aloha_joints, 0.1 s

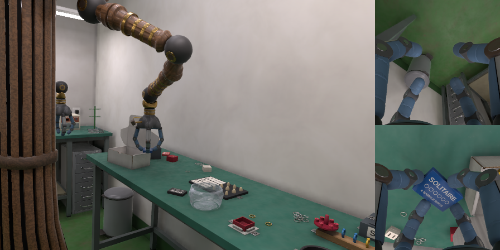R joints 97 71 -137 125 44 -67 21, 337 -414 955, 0 -1 -100, 91 41 0, 69, tips 0 -43 178, 34 2 178, 0 46 179, -32 1 177. L joints -82 -33 57 120 28 -99 3, 438 249 957, 0 0 -100, -85 53 0, 75, tips 0 47 179, 46 0 179, 0 -47 179, -47 0 179. Torso joints 619. Base. Camera -965 -1036 1270, 95 30 -12, 31 -95 6
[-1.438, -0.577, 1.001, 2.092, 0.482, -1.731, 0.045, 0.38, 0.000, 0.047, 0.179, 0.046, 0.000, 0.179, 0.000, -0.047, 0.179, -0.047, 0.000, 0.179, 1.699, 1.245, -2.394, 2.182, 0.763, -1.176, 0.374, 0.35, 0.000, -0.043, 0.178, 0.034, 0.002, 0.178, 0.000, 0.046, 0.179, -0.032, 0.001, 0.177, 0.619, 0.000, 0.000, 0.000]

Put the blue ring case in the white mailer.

[-1.437, -0.578, 1.001, 2.096, 0.483, -1.733, 0.046, 0.38, 0.000, 0.047, 0.179, 0.046, 0.000, 0.179, 0.000, -0.047, 0.179, -0.047, 0.000, 0.179, 1.606, 1.161, -2.373, 2.201, 0.729, -1.267, 0.473, 0.28, 0.000, -0.035, 0.175, 0.028, 0.003, 0.175, 0.000, 0.031, 0.174, -0.028, 0.002, 0.176, 0.618, 0.000, 0.000, 0.000]
